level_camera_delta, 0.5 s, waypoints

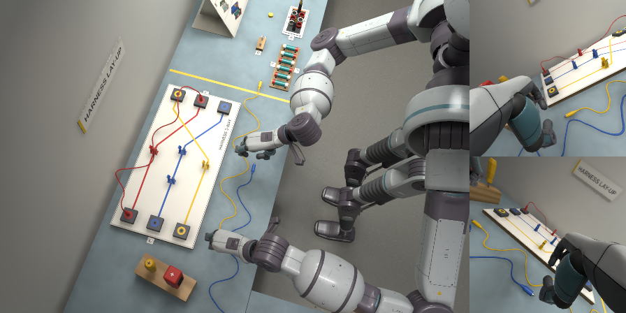R 116 1405 639, -17 98 3, -98 -17 9, 13, tips 24 35 133, 26 82 135, 9 55 93. L 25 1388 315, -7 99 9, 97 9 -23, 14, tips 24 -34 133, 26 -82 135, 9 -55 93. Base. Camera 1495, 4 91 41, 100 -4 0

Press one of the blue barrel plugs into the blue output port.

R512505482509493496499t500500500i500500500m500500500 L535520485483524512501t500501501i500500500m500500500 B501500500
